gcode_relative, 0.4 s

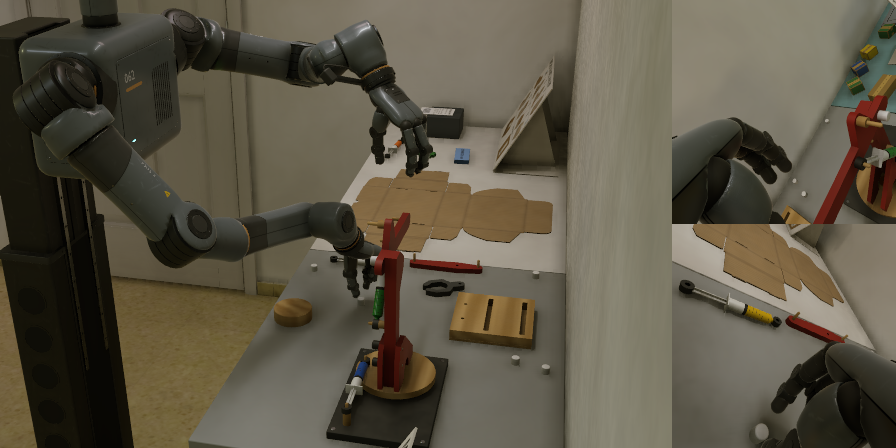R 476 204 43, 0 0 -100, 49 87 0, 13, tips 17 26 123, 25 66 125, 6 44 75, -13 40 67. L 570 66 382, 0 0 -100, -87 49 0, 62, tips 17 -7 124, 27 -86 125, 6 -86 125, -13 -40 66. Base. Camera 839 -1365 907, -24 88 -41, 97 25 -1

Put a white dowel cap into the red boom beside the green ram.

T1 G91 G1 X-0.3 Y0.9 Z-23.6 A0.0 B0.0 C0.0 S11.5
T1 M100 (thumb) 0.1 -0.3 0.0
T1 M100 (index) 0.0 1.7 1.0
T2 G91 G1 X0.0 Y0.0 Z0.0 A0.0 B0.0 C0.0 S62.4
